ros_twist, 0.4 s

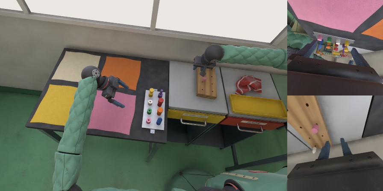R 756 43 975, 33 -10 -94, 31 95 0, 35. L 631 516 963, -22 -67 -70, 95 -31 0, 110. Base. Camera 196 549 1709, 49 -16 -86, -19 -98 7

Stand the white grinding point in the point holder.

right_twist: {linear: {x: 0.054, y: -0.195, z: 0.001}, angular: {x: 0.00, y: 0.00, z: 0.00}}
right_gripper: {position: 0.035}
left_twist: {linear: {x: 0.000, y: 0.000, z: 0.000}, angular: {x: 0.00, y: 0.00, z: 0.00}}
left_gripper: {position: 0.110}
cmd_vel: {linear: {x: 0.000, y: 0.000}, angular: {z: 0.000}}
